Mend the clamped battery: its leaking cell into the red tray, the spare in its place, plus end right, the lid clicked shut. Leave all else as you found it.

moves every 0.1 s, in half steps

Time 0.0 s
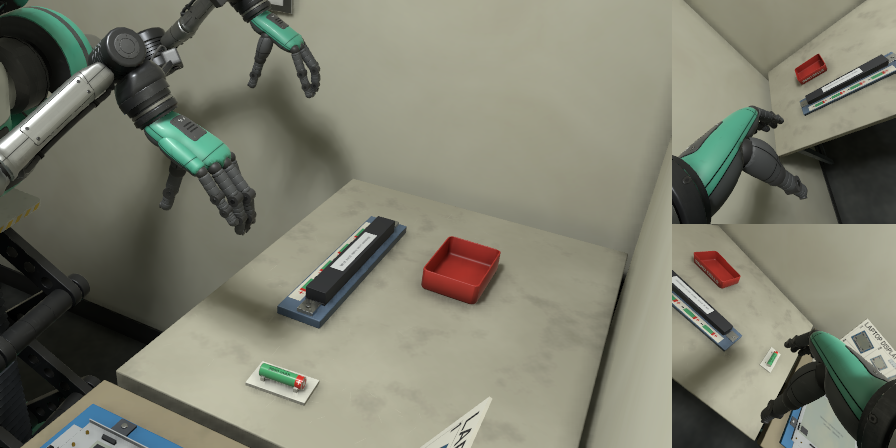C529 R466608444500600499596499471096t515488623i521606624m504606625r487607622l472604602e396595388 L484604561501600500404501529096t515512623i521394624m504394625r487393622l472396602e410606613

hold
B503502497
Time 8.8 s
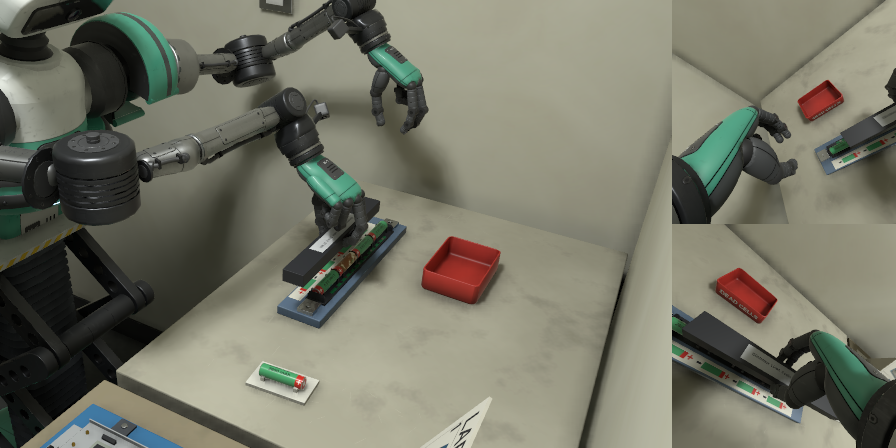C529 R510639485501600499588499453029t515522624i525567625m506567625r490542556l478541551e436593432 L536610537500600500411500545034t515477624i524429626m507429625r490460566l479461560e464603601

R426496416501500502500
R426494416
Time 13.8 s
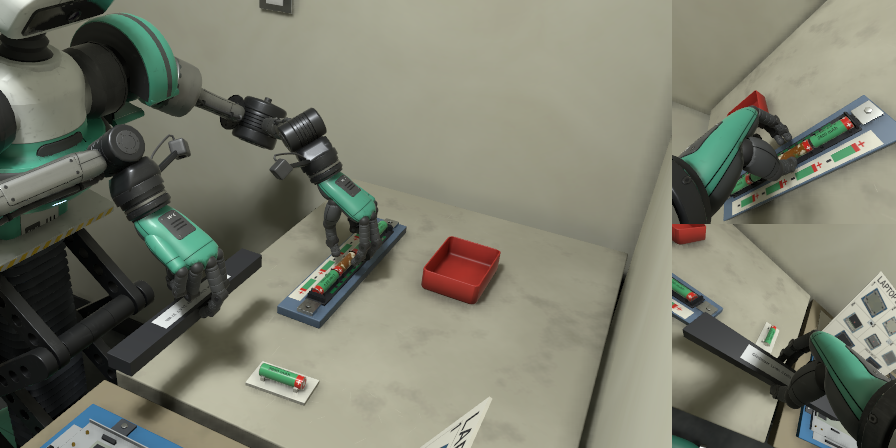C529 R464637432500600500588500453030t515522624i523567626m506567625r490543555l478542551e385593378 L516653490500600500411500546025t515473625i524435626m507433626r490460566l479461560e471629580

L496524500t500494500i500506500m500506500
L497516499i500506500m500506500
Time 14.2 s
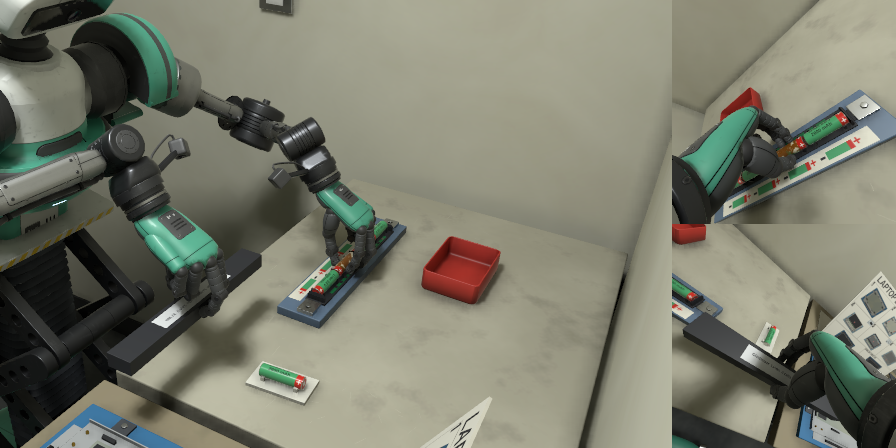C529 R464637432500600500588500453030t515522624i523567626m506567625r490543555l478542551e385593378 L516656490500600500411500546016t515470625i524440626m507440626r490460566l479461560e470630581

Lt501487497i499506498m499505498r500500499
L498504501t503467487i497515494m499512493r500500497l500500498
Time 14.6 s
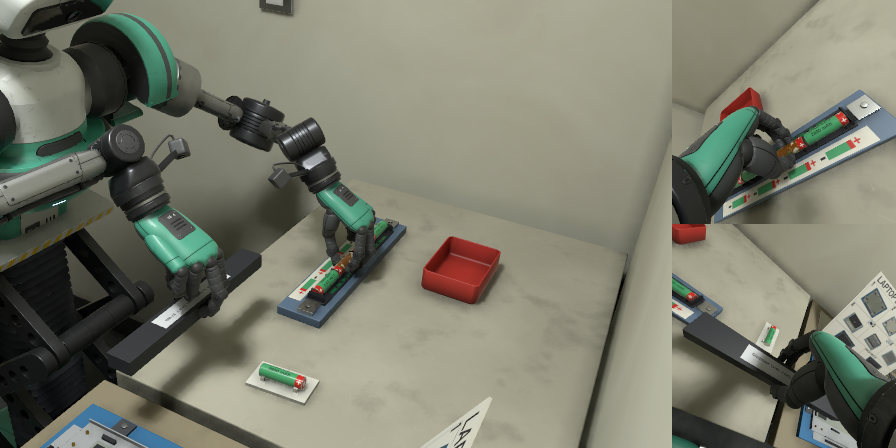C529 R464637432500600500588500453030t515522624i523567626m506567625r490543555l478542551e385593378 L516656490500600500411500546012t515468624i525442626m507441625r490460564l479461558e470630581

L500502500m498523486r500500497l501500497
L500496500r500500497
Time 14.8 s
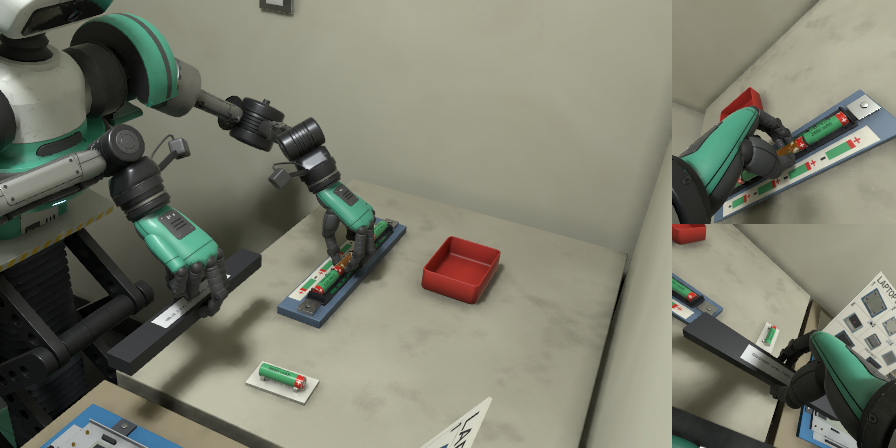C529 R464637432500600500588500453030t515522624i523567626m506567625r490543555l478542551e385593378 L516656490500600500411500546011t515468624i524442626m506441625r490460562l479461556e470630581

L500488500r500500497l501499498
L501480502r500500497l500500498
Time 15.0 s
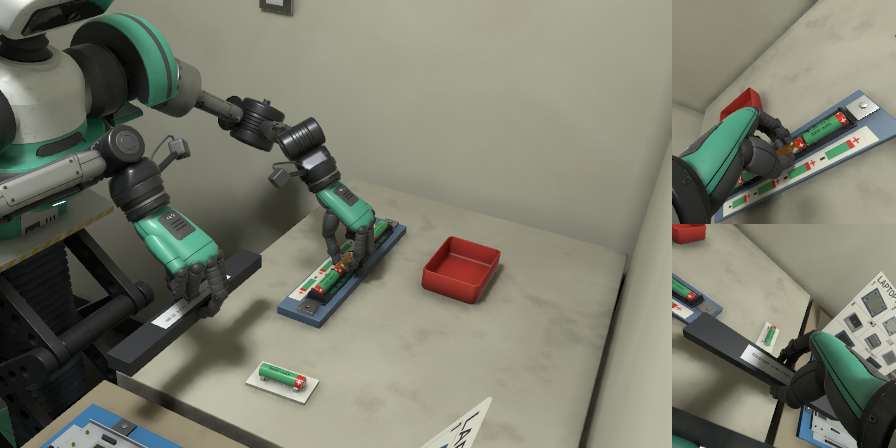C529 R464637431500600500588501453030t515522624i523567626m506567625r490543555l478542551e385593378 L516656490499600500411499546011t514468624i523442626m505441625r490460561l479461555e470630580

L500476500
L500480500r500499497l500500498
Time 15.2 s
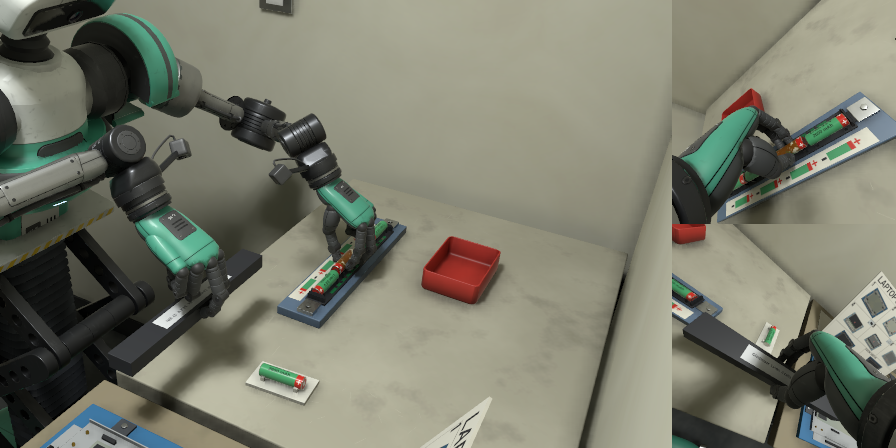C529 R464637432499600500588501453030t515522624i523567626m506567625r490543555l478542551e385593378 L516654490499600500411499546011t514467624i523441626m505441625r490460559l479461554e470630580

hold
hold
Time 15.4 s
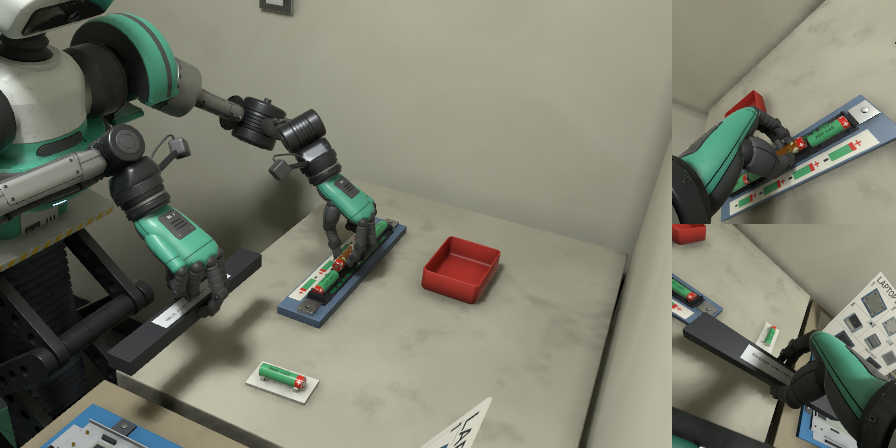C529 R464636432500600500588500453030t515522624i523567626m506567625r490543555l478542551e385593378 L516653490500600500411500546011t514468624i523441626m505441625r490460558l479460553e471630580

Li495527486r499499499l500499499
hold
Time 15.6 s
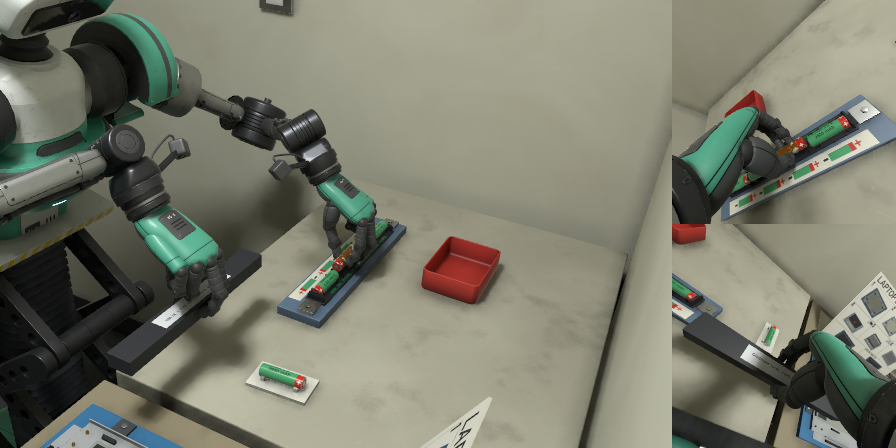C529 R464637432500600500588500453030t515522624i523567626m506567625r490543555l478542551e385593378 L516653490500600500411500546011t514468624i523442626m505441625r490459557l479460552e471630580

hold
L498486501t507457476i495523489m500520489r500498499l500499499
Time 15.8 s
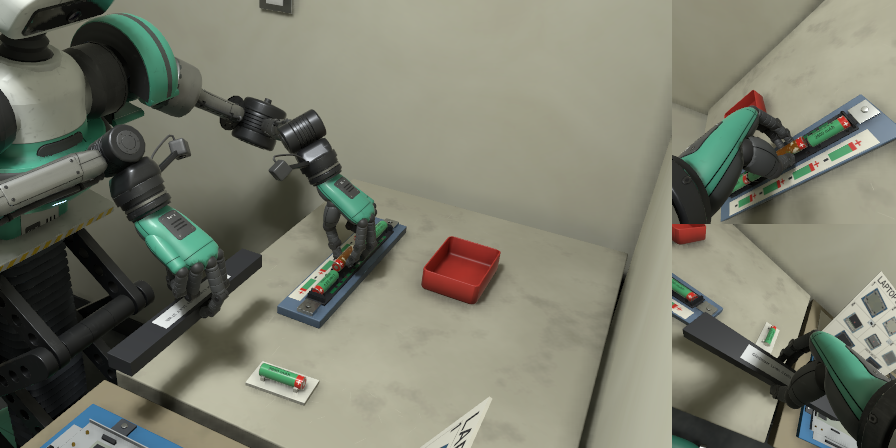C529 R464637432500600500588500453030t515522624i523567626m506567625r490543555l478542551e385593378 L516653490500600500411500546011t514468624i524442626m505441625r490459557l478459551e471630580

L503472501t506461480i496521490m500518490
L523456503500504500500t505464483i496519492m500516492
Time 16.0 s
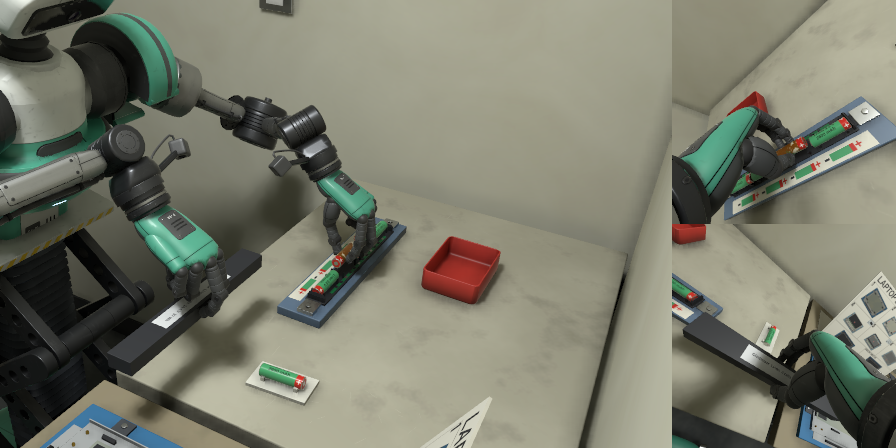C529 R464637432500600500588500453030t515522624i523567626m506567625r490543555l478542551e385593378 L516650490500600500411500546012t514468624i522441626m506441625r490457556l478459551e471629580

L548450506500506500500t505466485i499519492m499515492e520476490
L576464511500508500500t504468486i501518493m499513494
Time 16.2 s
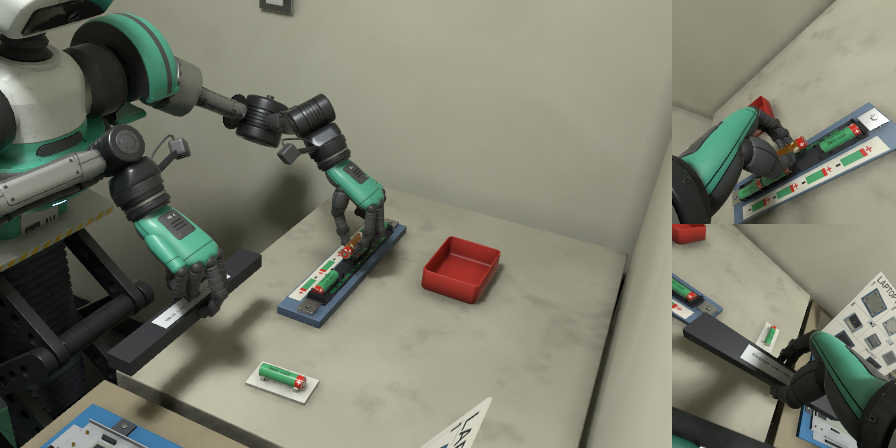C529 R464637432500600500588500453030t515522624i523567626m506567625r490543555l478542551e385593378 L521645490500600500412500548012t515468624i524442625m507441625r490457556l478459551e473627578

L597486514500510500500t503469487i496516493
L608498513498512501500i496515494m499513494
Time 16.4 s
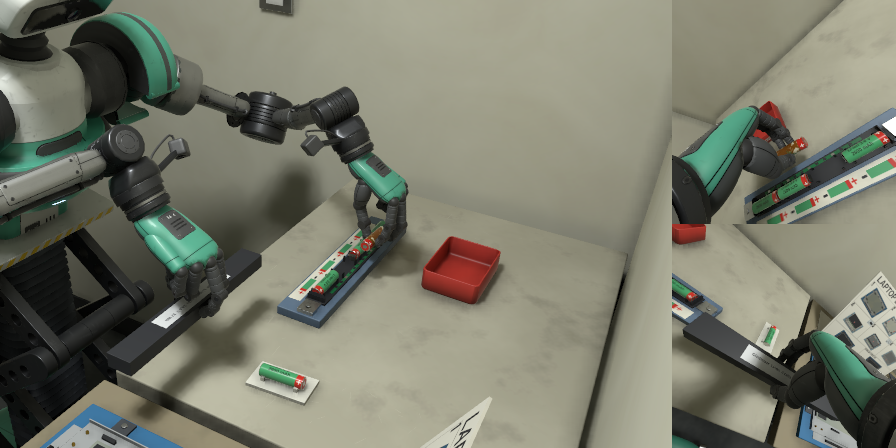C529 R464637432500600500588500453030t515522624i523567626m506567625r490543555l478542551e385593378 L531644492499600500414499551012t515468624i523442625m507441625r490457556l478459551e475625576

L610498514497512499500t503470488m499512494
L610498514499512498500i498515494
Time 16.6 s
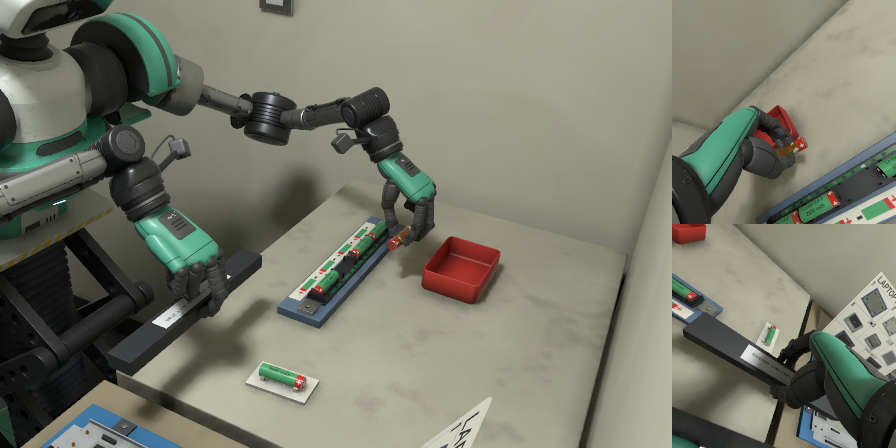C529 R464637432500600500588500453030t515522624i523567626m506567625r490543555l478542551e385593378 L539644493499600500416499554012t515468624i523442626m507441625r490457556l478459551e478624573

L607500516499510498500t503471488
L599504515499510498500
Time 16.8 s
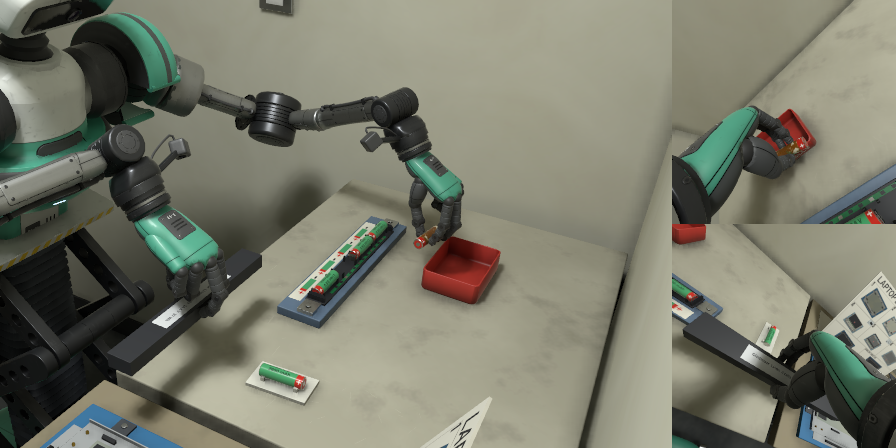C529 R464637432500600500588500453030t515522624i523567626m506567625r490543555l478542551e385593378 L554644495499600500419499558012t514468624i524442626m507441625r490457556l478458551e480622568

L585510512498510496500t504471489i497514494
L555518507
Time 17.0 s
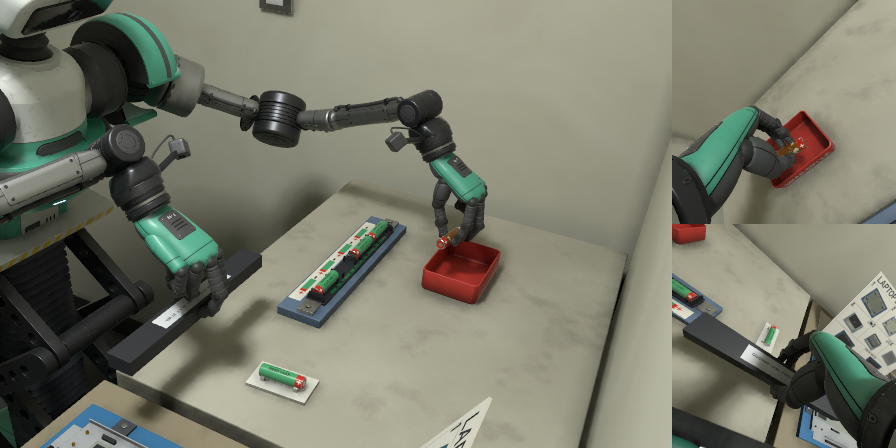C529 R464637432500600500588500453030t515522624i523567626m506567625r490543555l478542551e385593378 L563645496499600500421499561012t514468624i523442626m507441625r490457556l478458551e483620563

L526524504
L507518501
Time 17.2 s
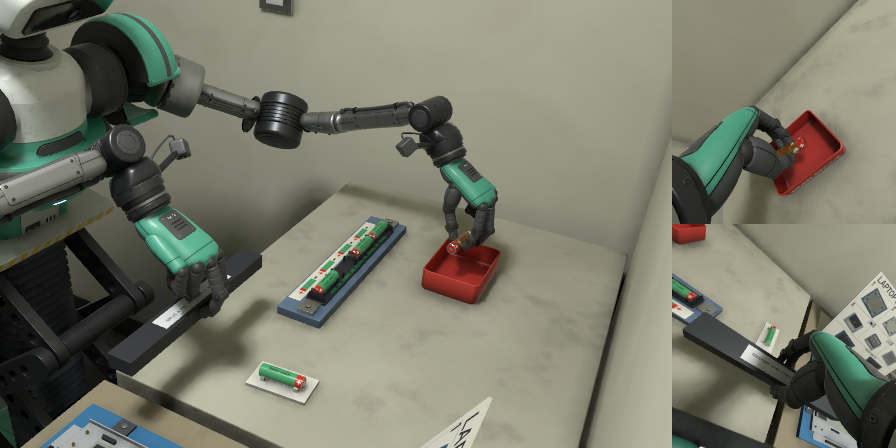C529 R464637432500600500588500453030t515522624i523567626m506567625r490543555l478542551e385593378 L566647496499600500421500562012t514468625i523442625m507441625r490457556l478458551e483620561

hold
hold
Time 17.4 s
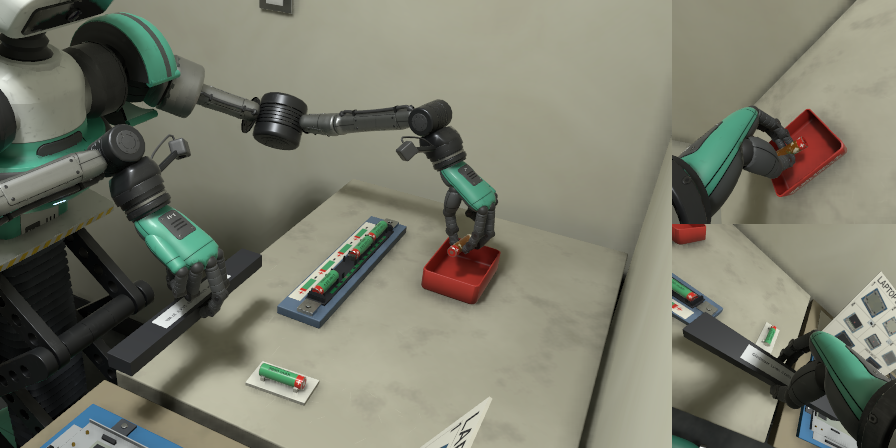C529 R464637432500600500588500453030t515522624i523567626m506567625r490543555l478542551e385593378 L566648496500600500421500562012t515468625i523442625m507441625r490457556l478458551e483621561

hold
L500506500
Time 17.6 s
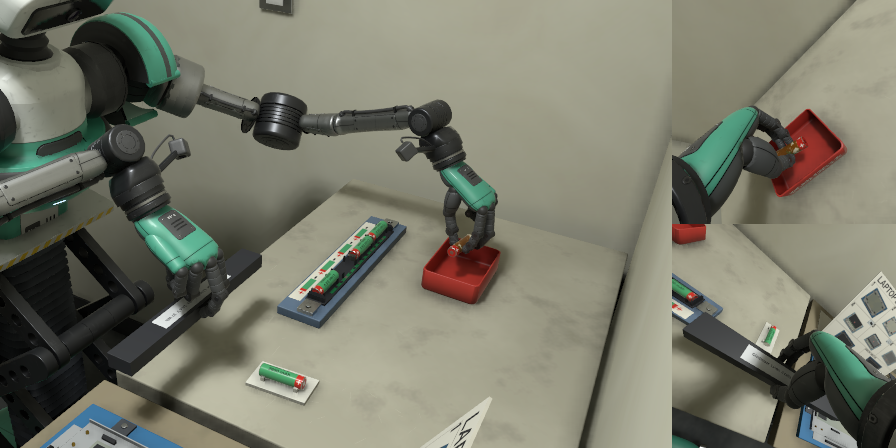C529 R464637432500600500588500453030t515522624i523567626m506567625r490543555l478542551e385593378 L566648496500600500421500562012t515468625i523442625m507441625r490457556l478458551e483621561

L502516499
L501532497
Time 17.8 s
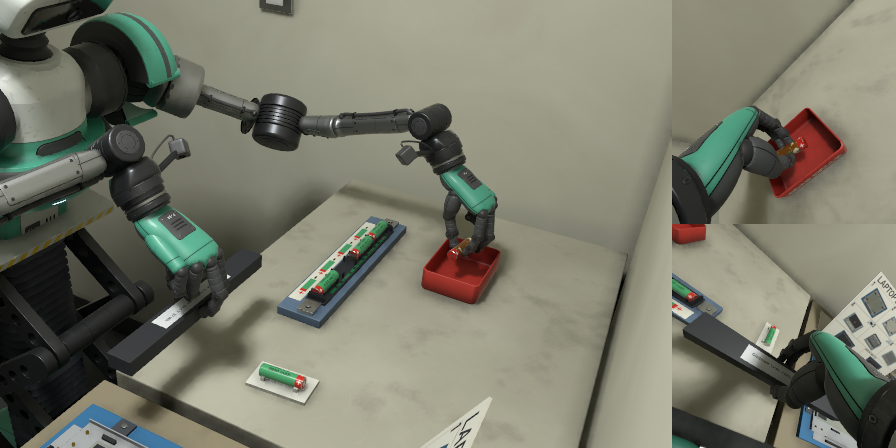C529 R464637432500600500588500453030t515522624i523567626m506567625r490543555l478542551e385593378 L567651496500600500421500562012t515468625i523442625m507441625r490457556l478458551e483621561

L503542497
L504542494
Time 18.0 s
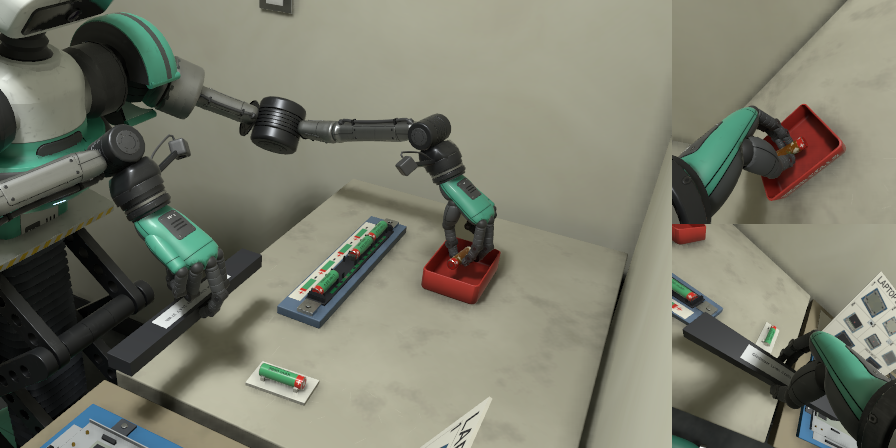C529 R464637432500600500588500453030t515522624i523567626m506567625r490543555l478542551e385593378 L567655496500600500421500562012t515468625i523442625m507441625r490457556l478458551e482623561

L502534495
L501524497
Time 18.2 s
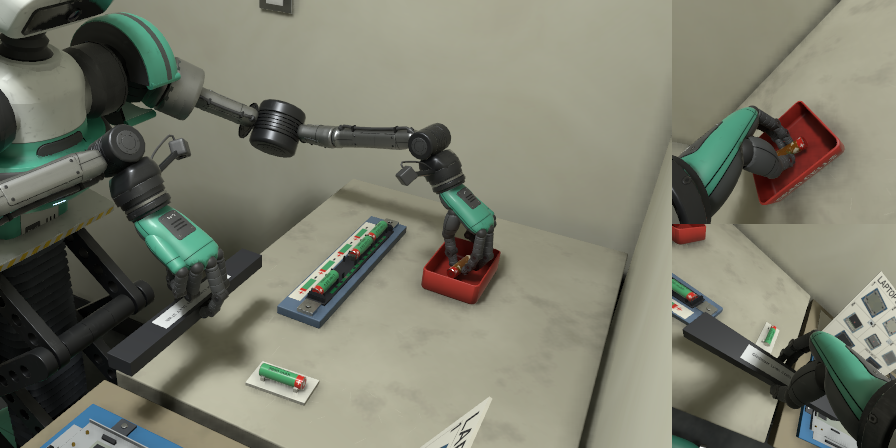C529 R464637432500600500588500453030t515522624i523567626m506567625r490543555l478542551e385593378 L567658495500600500421500562012t515468625i523442625m507441625r490457556l478458551e482624560

L500514500
L498506501
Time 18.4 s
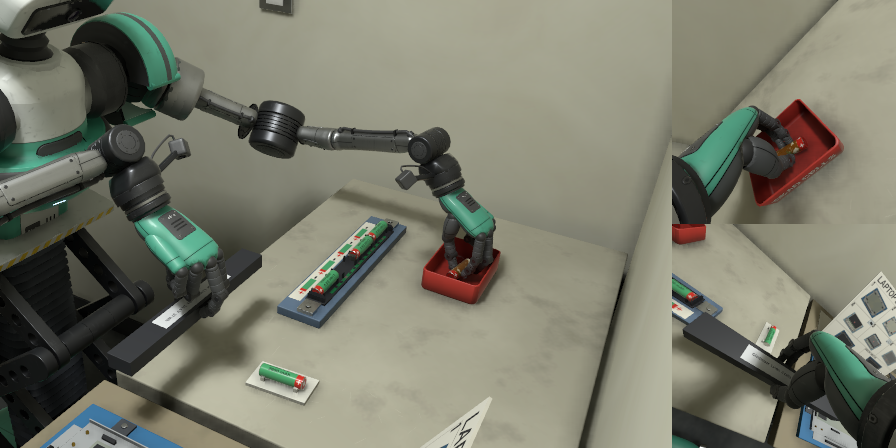C529 R464637432500600500588500453030t515522624i523567626m506567625r490543555l478542551e385593378 L567660495500600500421500562012t515468625i523442625m507441625r490457556l478458551e481625560

hold
hold
hold
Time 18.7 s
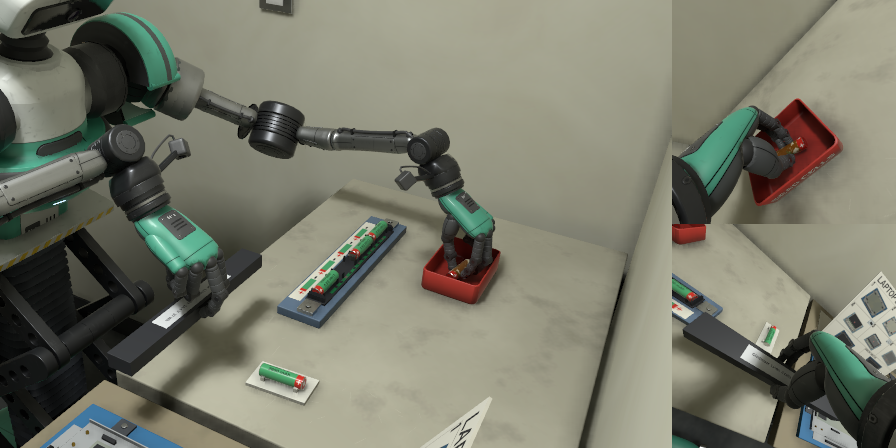C529 R464637432500600500588500453030t515522624i523567626m506567625r490543555l478542551e385593378 L567660495500600500421500562012t515468625i523442625m507441625r490457556l478458551e481625560

L500500500t502485495i499507497m499506497
Lt500501500i500501500m500501500
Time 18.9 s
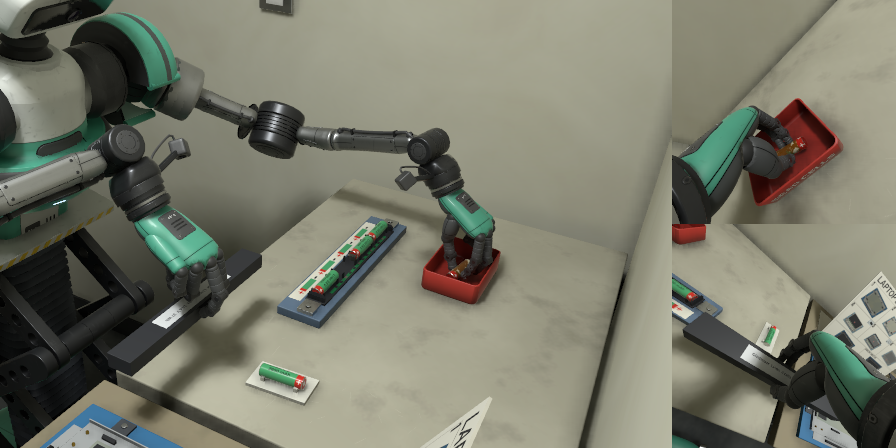C529 R464637432500600500588500453030t515522624i523567626m506567625r490543555l478542551e385593378 L567660495500600500421500562013t515468625i523441625m507441625r490457556l478458551e481625560

Li500499500m500499500
L500496500t500501500i500499500m500498500
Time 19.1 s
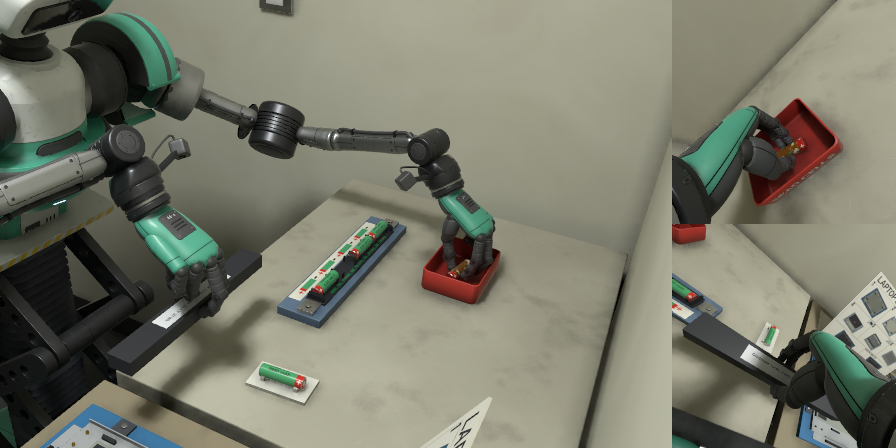C529 R464637432500600500588500453030t515522624i523567626m506567625r490543555l478542551e385593378 L567661495500600500421500562016t514471625i523440626m507440626r490457556l478458551e481625560

L500486500t500501500i500498500m500498500
L498472501t500502500i500497500m500497500
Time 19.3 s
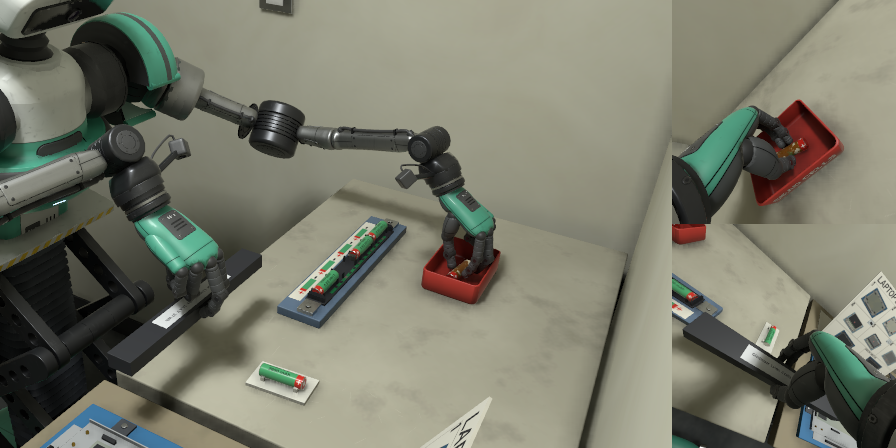C529 R464637432500600500588500453030t515522624i523567626m506567625r490543555l478542551e385593378 L567659495500600500421500562018t514471625i523439626m507438626r490457556l478458551e482624560

Ri499486495 L498448501t500506500i500492500m500492500r500501504l500501503
L497430499t501508500i500489500m500490500
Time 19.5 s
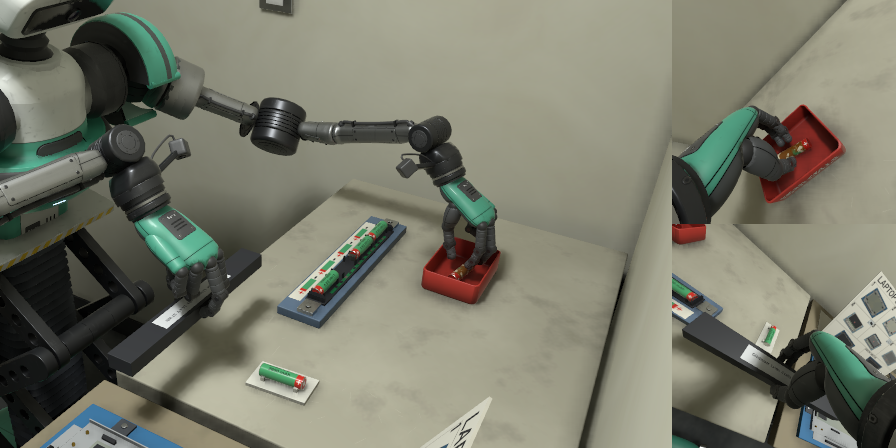C529 R464637432500600500588500453030t515522624i524567625m506567625r490543555l478542551e385593378 L567653495500600500421500562026t514475625i523434626m507433625r490458558l478459552e482623560

L489432489500502500500i501492500r500502507l501502506
L478450479501506502500l501501503e508480499
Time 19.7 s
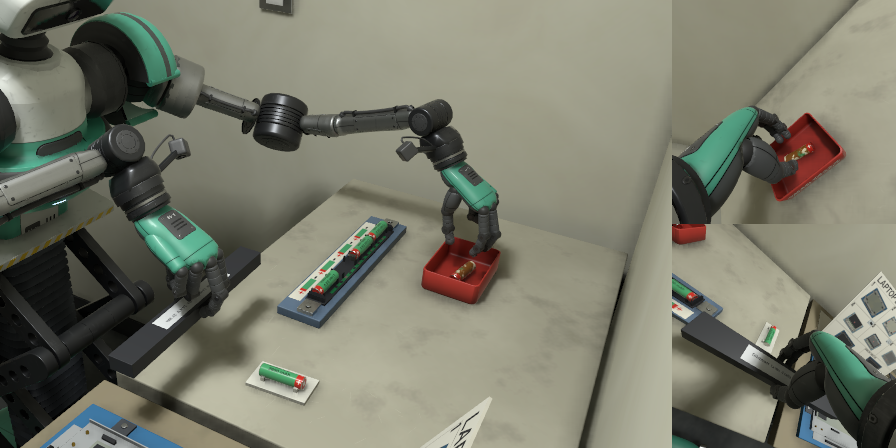C529 R464637432500600500588500453030t515522624i524566625m506567625r490543555l478542551e385593378 L566646494500600500422500562035t515479625i523429626m507428626r490459562l478461556e483621560

L466472466501516502500r500499503
L458486457500526500500t500500499i500499500r500500502l500500502
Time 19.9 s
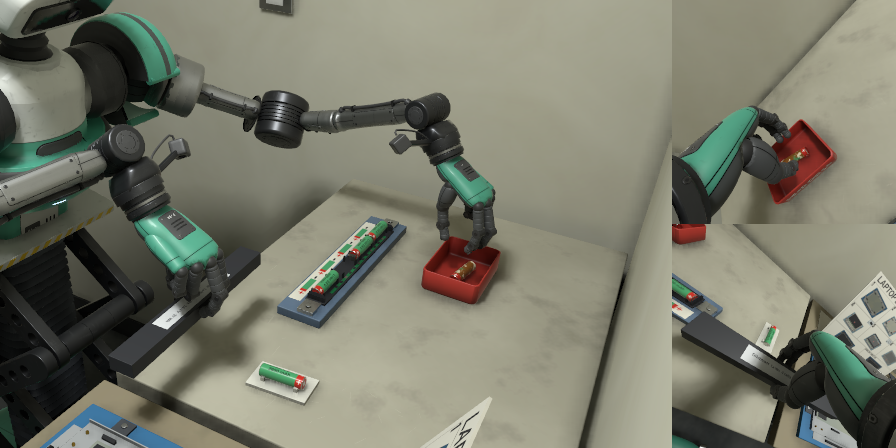C529 R464637432500600500588500453030t515522624i524566625m506567625r490543555l478542551e385593378 L563644491500600500425500566036t515479625i524428626m507428626r490459563l479461556e484619560

L444498443500534500500r500500502
L433500433500536500500
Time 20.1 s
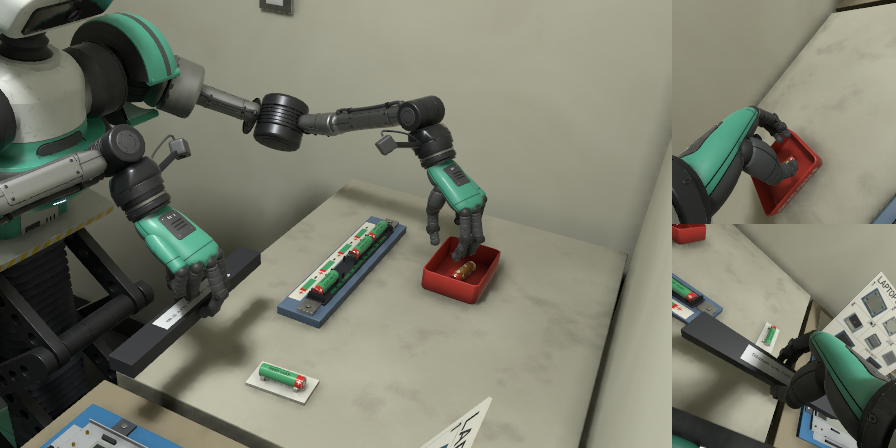C529 R464637432500600500588500453030t515522624i524566625m506567625r490543555l478542551e385593378 L556644484500600500436500576036t515479624i524428626m507428626r490459565l478461558e484620559

L429500428500536500500r500501501l500500502
L428500426498538501500r500501501
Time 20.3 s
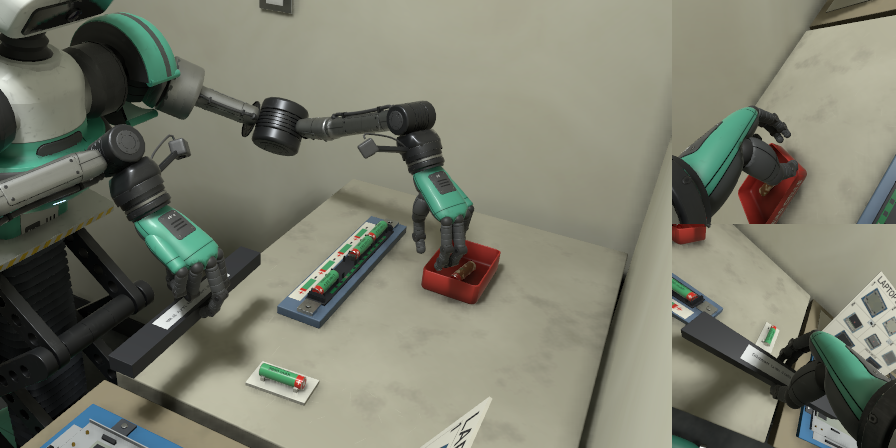C529 R464637432500600500588500453030t515522624i524566625m506567625r490543555l478542551e385593378 L550644478501600500443500582036t515479624i524428626m507428626r490459565l478461558e483622557

L426500427499538503500
L426500427501538502500l501500500
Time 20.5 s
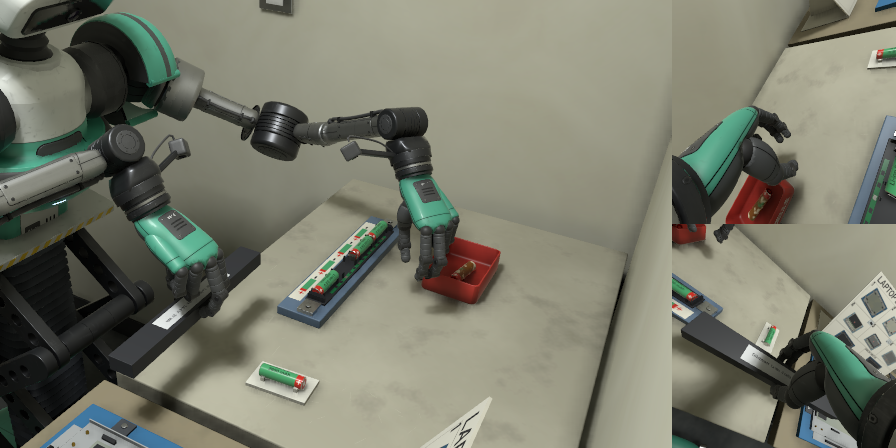C529 R464637432500600500588500453030t515522624i524566625m506567625r490543555l478542551e385593378 L540644468500600500459500591036t515479624i524428626m507428626r490460566l478461560e483623554

L428500426500536500500
L428500426500536500500
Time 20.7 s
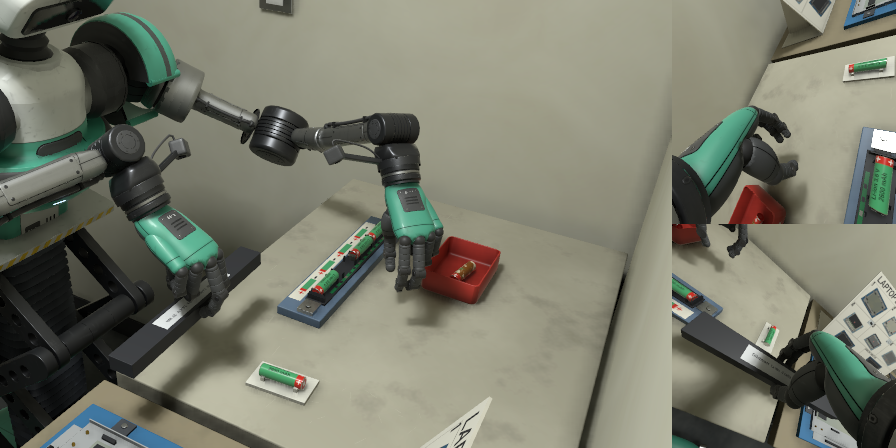C529 R464637432500600500588500453030t515522624i524566625m506567625r490543555l478542551e385593378 L532644460500600500471500596036t515479624i524428626m507428626r490460566l479461559e483624550

L426498427500538500500
L428498426498538501500
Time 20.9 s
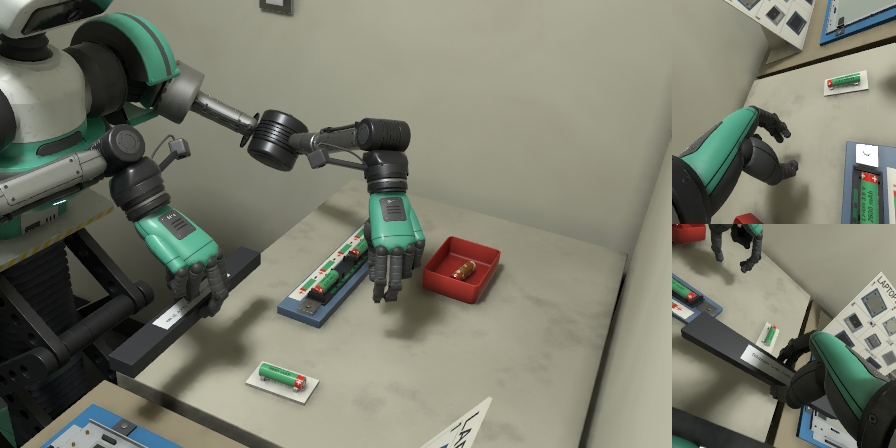C529 R464637432500600500588500453030t515522624i524566625m506567625r490543555l478542551e385593378 L525643453501600500485500599036t515479624i524428626m507428626r490460566l479461559e483624545

L428500426498536501500
Rt503529491i498487496 L426500427501536502500e497492447
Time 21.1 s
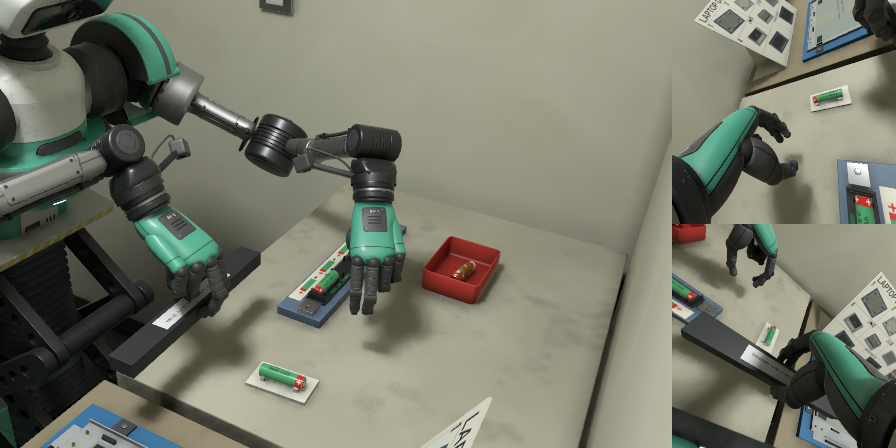C529 R464637432500600500588500453030t515522624i524566625m506567625r490543555l478542551e385593378 L517644445500600500498500600036t515479624i524428626m507428626r490460566l479461559e482625540

L428500426500538500500
L429498428498538501500
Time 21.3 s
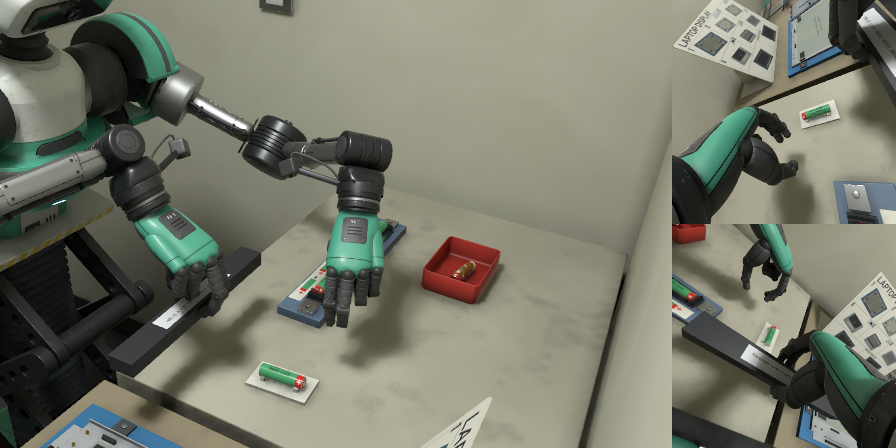C529 R464637432500600500588500453030t515522624i524567625m506567625r490543555l478542551e385593378 L509644437500600500512500599036t515479624i524428626m507428626r490460566l479461559e482623534

L432500431498534501500
L439498437500532500500
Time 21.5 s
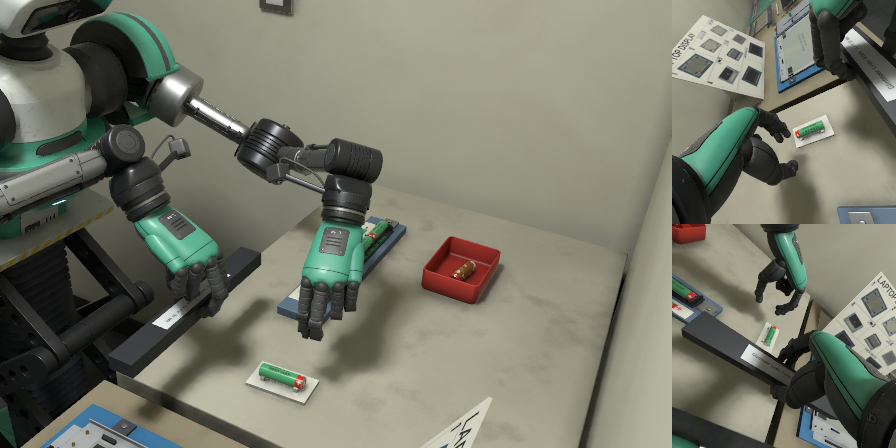C529 R464637432500600500588500453030t515522624i524567625m506567625r490543555l478542551e385593378 L502644430500600500525500597036t515479624i524428626m507428626r490460566l479461559e481622527

L451504451500528500500
L464508465498524501500
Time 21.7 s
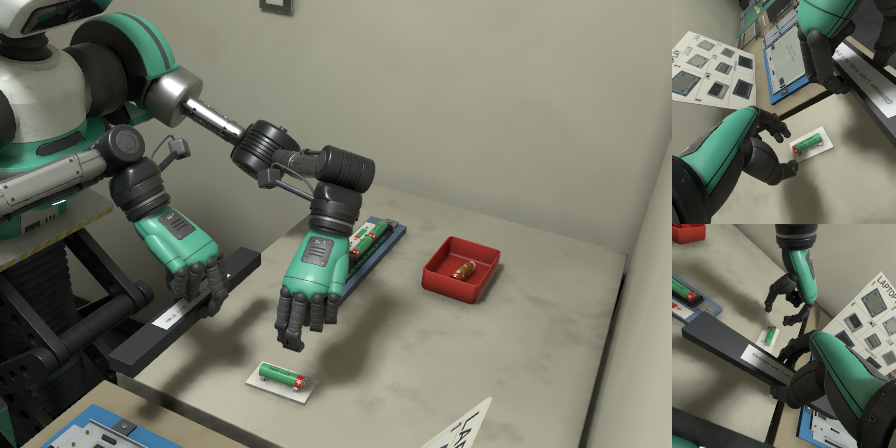C529 R464637431500600500588500453030t515522624i524567625m506567625r490543555l478542551e385593378 L497644425500600500534499594036t515479624i524428626m507428626r490460566l479461559e479621521

L475528476498514501500
L481544482
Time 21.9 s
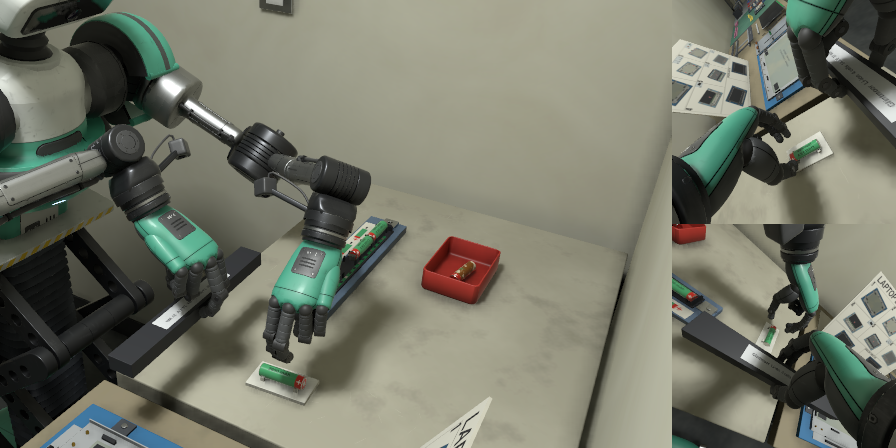C529 R464637432500600500588500453030t515522624i524567625m506567625r490543555l478542551e385593378 L495648422500600500538500592036t515479624i524428626m507428626r490460566l479461559e478622519

L490546491500500500500
L497534497
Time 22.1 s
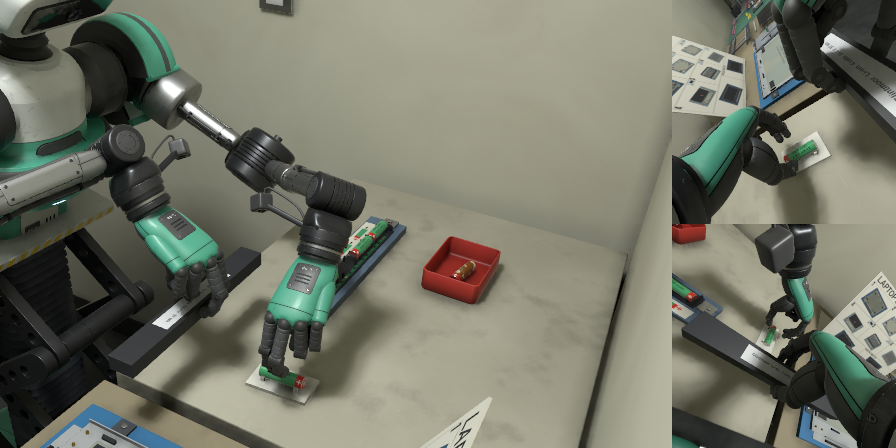C529 R464637432500600500588500453030t515522624i524567625m506567625r490543555l478542551e385593378 L494652422500600500538500592036t515479624i524428626m507428626r490460566l479461559e477624518

L500518500
hold
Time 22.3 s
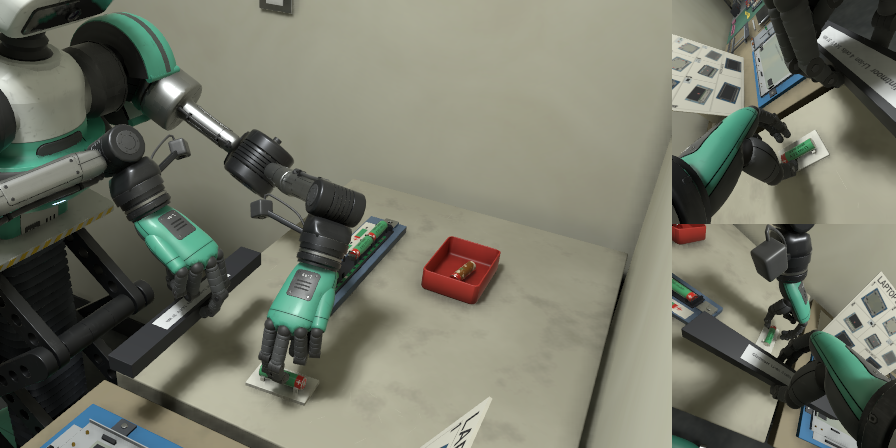C529 R464637432500600500588500453030t515522624i524567625m506567625r490543555l478542551e385593378 L494654422500600500538500592036t515479624i524428626m507428626r490460566l479461559e477625518

hold
L496506502t500498501i500504500m500503500
L496514502t500496501i500506500m500506500
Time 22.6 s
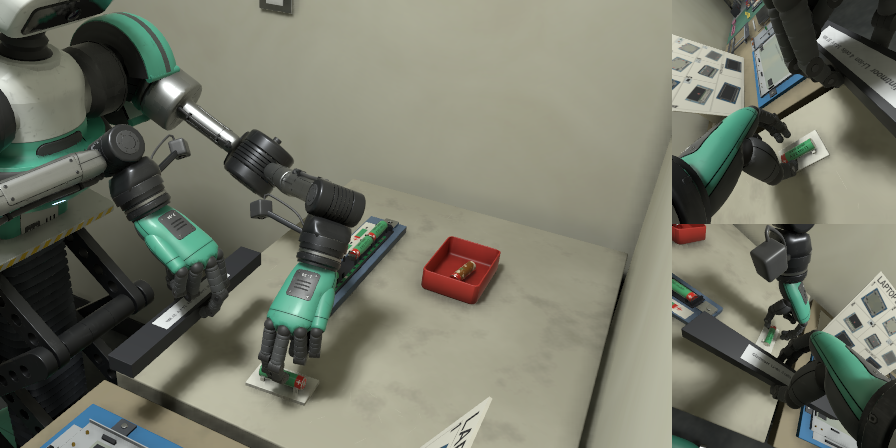C529 R464637432500600500588500453030t515522624i524567625m506567625r490543555l478542551e385593378 L493654422500600500538500592035t515479624i524428626m507429626r490460566l479461559e476625519

L496524502t500496500i500506500
Rt504529491 L498530501500498500500t500494500i500506500m500506500
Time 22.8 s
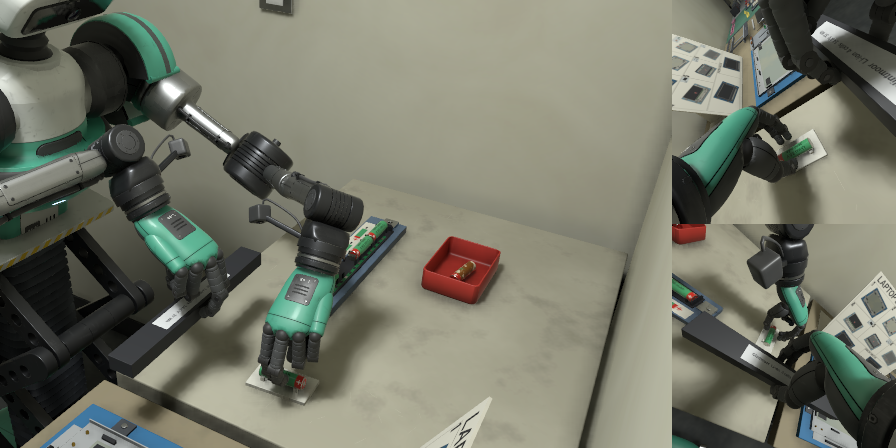C529 R464637432500600500588500453030t515522624i524567625m506567625r490543555l478542551e385593378 L493657422500600500538500592028t515476625i524433626m507433626r490460566l479461559e476626519

L498528501t500494500i500506500m500506500
L498520501i500506500m500506500
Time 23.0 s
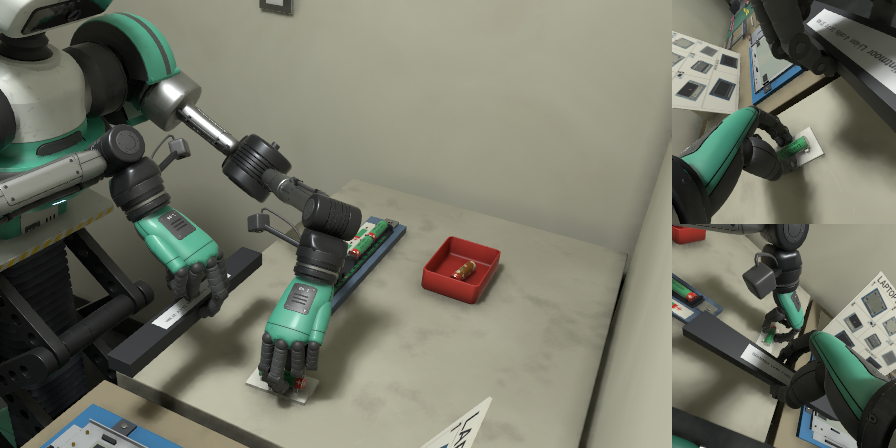C529 R464637432500600500588500453030t516522624i524567625m506567625r490543555l478542551e385593378 L493660422500600500538500593021t515472625i524437626m507437626r490460566l479461559e475628519

Lt500495500i500506500m500506500
Lt500494500i500506500m500506500
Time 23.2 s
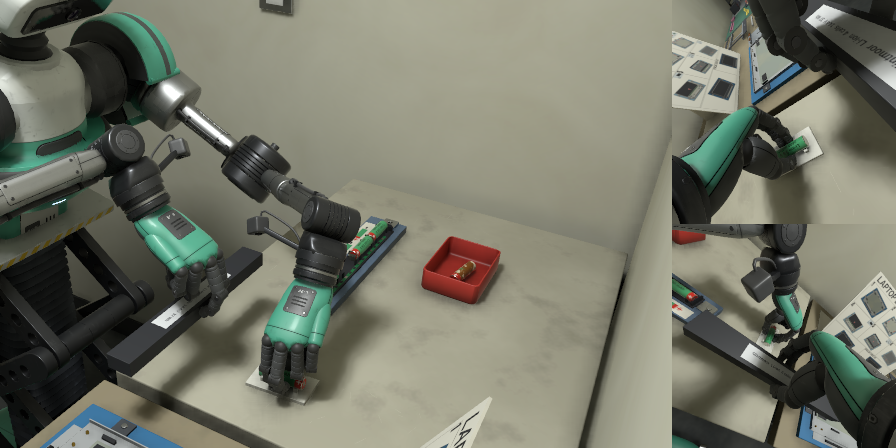C529 R464636432500600500588500453030t516522624i524567625m506567625r490543555l478542551e385593378 L493660422500600500538500593017t515471625i524440626m507439626r490460566l479461559e475628519

Lt500497499i500502499m500502499
L501506502t501487496i499505498m499505497r500500499l500500499
